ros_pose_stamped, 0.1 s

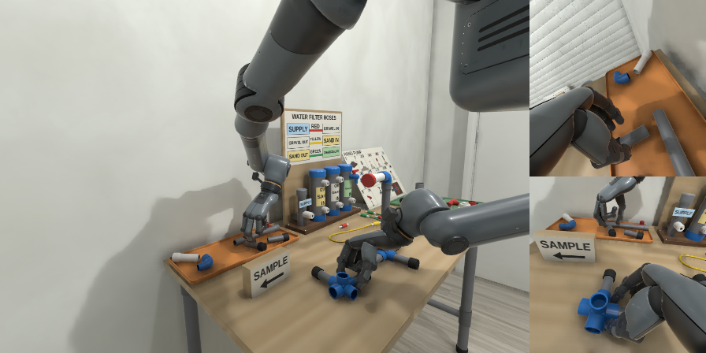R 354 162 21, -27 41 -87, 90 42 -9, 13, tips 17 25 124, 25 66 125, 6 44 75, -13 40 66. L 559 387 54, 13 3 -99, 82 -57 9, 33, tips 16 -22 124, 26 -71 125, 6 -71 124, -13 -40 67. Camera -173 343 351, 99 1 -16, 1 -100 -4
right_pose: {position: {x: 0.3535, y: 0.1619, z: 0.0214}, orientation: {x: -0.531, y: -0.809, z: -0.098, w: 0.233}}
right_gripper: {position: 0.0129}
right_thumb: {thumb_x: 0.0167, thumb_y: 0.0252, thumb_z: 0.1239}
right_index: {index_x: 0.0252, index_y: 0.0655, index_z: 0.1254}
right_middle: {middle_x: 0.0056, middle_y: 0.0437, middle_z: 0.0747}
right_ring: {ring_x: -0.0131, ring_y: 0.0398, ring_z: 0.0663}
left_pose: {position: {x: 0.5594, y: 0.3872, z: 0.0538}, orientation: {x: 0.883, y: 0.465, z: 0.063, w: 0.018}}
left_gripper: {position: 0.0327}
left_thumb: {thumb_x: 0.0164, thumb_y: -0.0221, thumb_z: 0.1239}
left_index: {index_x: 0.0257, index_y: -0.0714, index_z: 0.1246}
left_middle: {middle_x: 0.0056, middle_y: -0.0713, middle_z: 0.1241}
left_ring: {ring_x: -0.0131, ring_y: -0.0405, ring_z: 0.0666}

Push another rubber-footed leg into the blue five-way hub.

right_pose: {position: {x: 0.3536, y: 0.1619, z: 0.0213}, orientation: {x: -0.531, y: -0.809, z: -0.098, w: 0.234}}
right_gripper: {position: 0.0000}
right_thumb: {thumb_x: 0.0187, thumb_y: 0.0482, thumb_z: 0.1169}
right_index: {index_x: 0.0232, index_y: 0.0425, index_z: 0.1164}
right_middle: {middle_x: 0.0056, middle_y: 0.0437, middle_z: 0.0717}
right_ring: {ring_x: -0.0131, ring_y: 0.0398, ring_z: 0.0633}
left_pose: {position: {x: 0.5616, y: 0.3885, z: 0.0356}, orientation: {x: 0.883, y: 0.465, z: 0.067, w: 0.016}}
left_gripper: {position: 0.0330}
left_thumb: {thumb_x: 0.0163, thumb_y: -0.0223, thumb_z: 0.1239}
left_index: {index_x: 0.0258, index_y: -0.0713, index_z: 0.1247}
left_middle: {middle_x: 0.0056, middle_y: -0.0715, middle_z: 0.1239}
left_ring: {ring_x: -0.0132, ring_y: -0.0405, ring_z: 0.0667}
